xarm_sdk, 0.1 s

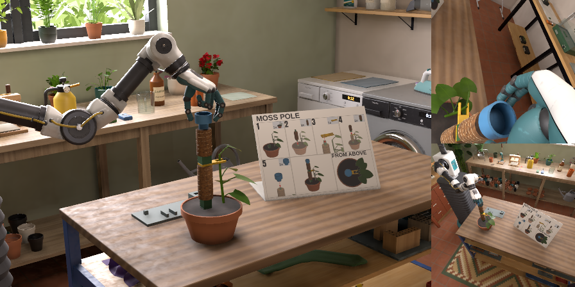R 568 -497 1225, -1 -2 -100, 73 -68 1, 54, tips 16 12 124, 24 80 125, 6 81 126, -10 40 62, -22 39 57. Base. Camera -529 -1811 1636, 63 73 -28, 75 -66 -2
arm.set_servo_cartesian([568.1, -497.2, 1224.6, 179.6, 1.1, 47.1])
arm.set_gripper_position(478)
arm.move_thumb(15.5, 11.8, 124.1)
arm.move_index(24.2, 80.3, 125.1)
arm.move_middle(6.4, 81.3, 125.7)
arm.move_ring(-10.1, 39.9, 61.9)
arm.move_little(-21.6, 39.3, 56.9)
base.move(0.0, 0.0, 0.0)

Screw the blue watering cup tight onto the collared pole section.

arm.set_servo_cartesian([568.7, -496.6, 1225.3, 179.9, 0.7, 74.7])
arm.set_gripper_position(483)
arm.move_thumb(15.5, 12.0, 124.1)
arm.move_index(24.2, 80.5, 125.1)
arm.move_middle(6.4, 81.4, 125.7)
arm.move_ring(-10.2, 40.2, 63.2)
arm.move_little(-20.9, 39.3, 58.6)
